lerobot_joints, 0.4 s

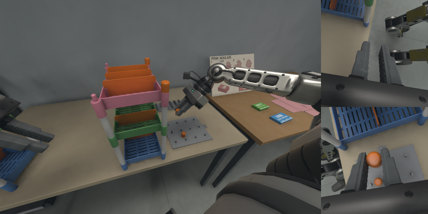R joints 97 89 -98 113 -59 62 -54, 393 -297 168, 22 60 -77, 94 -35 0, 21. L joints 99 55 -81 112 126 -78 134, 367 110 265, -14 -56 -82, -97 25 -1, 16. Torso joints 343. Base. Head -30 37. Camera 115 -44 470, 69 -40 -61, -50 -86 0
{"right_j1.pos": 96.7, "right_j2.pos": 89.1, "right_j3.pos": -98.3, "right_j4.pos": 112.9, "right_j5.pos": -59.3, "right_j6.pos": 62.2, "right_j7.pos": -54.2, "right_grip.pos": 19, "left_j1.pos": 99.1, "left_j2.pos": 55.0, "left_j3.pos": -81.4, "left_j4.pos": 112.1, "left_j5.pos": 125.7, "left_j6.pos": -77.7, "left_j7.pos": 134.2, "left_grip.pos": 14, "t1.pos": 342.8, "forward.pos": 0.0, "left.pos": 0.0, "turn_left.pos": 0.0, "pan.pos": -30.2, "tilt.pos": 37.3}

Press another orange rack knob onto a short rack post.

{"right_j1.pos": 105.6, "right_j2.pos": 84.1, "right_j3.pos": -89.0, "right_j4.pos": 111.4, "right_j5.pos": -60.8, "right_j6.pos": 70.9, "right_j7.pos": -33.8, "right_grip.pos": 0, "left_j1.pos": 98.9, "left_j2.pos": 55.1, "left_j3.pos": -81.5, "left_j4.pos": 112.2, "left_j5.pos": 125.5, "left_j6.pos": -77.6, "left_j7.pos": 134.1, "left_grip.pos": 14, "t1.pos": 344.5, "forward.pos": 0.0, "left.pos": 0.0, "turn_left.pos": 0.0, "pan.pos": -30.2, "tilt.pos": 37.2}
